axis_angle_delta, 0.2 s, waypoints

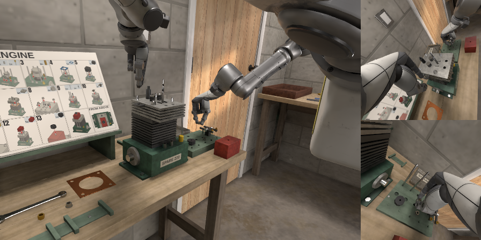R 626 -258 127, 0 0 -100, 100 -1 0, 1, tips 17 39 134, 18 63 135, 7 49 68, -11 46 60. L 606 75 318, 0 0 -100, -72 70 0, 8, tips 16 -33 134, 16 -68 135, 7 -47 80, -11 -43 71. Base. Camera 42 512 422, 64 -71 -29, -73 -68 6

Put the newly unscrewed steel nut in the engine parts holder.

right position: 0.0 0.0 -6.0; rotation: 0.09 -0.03 1.00 3.2; gripper: 0.0; thumb: 0.1 0.9 -0.3; index: 0.1 -1.0 -0.3; middle: 0.0 0.0 0.0; ring: 0.0 -0.1 0.1
left position: 0.5 -5.5 -0.4; rotation: -0.02 -0.01 -1.00 11.4; gripper: 0.8; thumb: 0.0 0.0 0.0; index: 0.0 0.0 0.0; middle: 0.0 -0.1 0.0; ring: 0.0 0.0 0.0
base: 0.0 0.0 -0.1
